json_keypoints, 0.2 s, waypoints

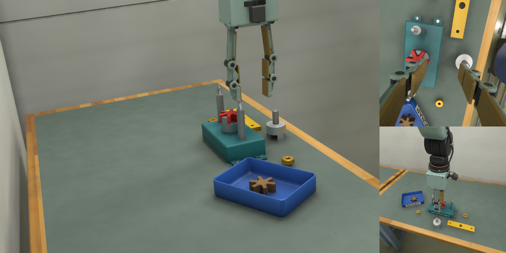R 719 -68 141, 1 0 -100, -100 0 -1, 68. Camera 1197 1045 510, -25 -90 -35, -95 30 -10
{"arm": {"points": [717.8, -68.1, 260.6, 763.0, -68.0, 141.1, 675.3, -68.0, 140.1]}}

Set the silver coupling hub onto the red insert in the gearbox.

{"arm": {"points": [678.0, -65.5, 240.6, 721.8, -65.6, 120.6, 634.1, -65.1, 120.6]}}
